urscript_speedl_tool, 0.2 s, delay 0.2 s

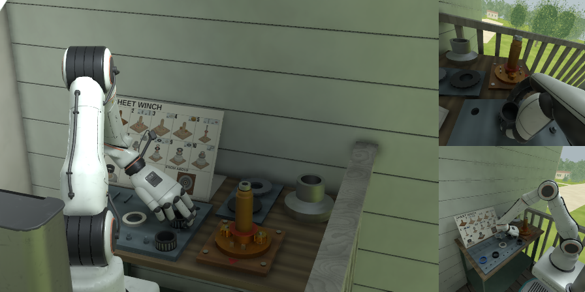R -113 904 1475, 26 93 27, 72 -1 -70, 54, tips 21 27 176, 34 102 178, 9 104 178, -14 57 88, -30 57 80. Base. Camera 952, 0 42 91, 100 -1 0

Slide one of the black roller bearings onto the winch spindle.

speedl(in_tool([0.071, 0.068, -0.120, -0.08, 0.00, 0.19]), a=5)
rq_move(182)
set_thumb([0.000, 0.000, 0.000])
set_index([0.000, 0.000, 0.000])
set_middle([0.000, 0.000, 0.000])
set_ring([0.000, 0.000, -0.007])
set_little([0.000, 0.001, -0.006])
set_base([0.000, 0.000, 0.00])
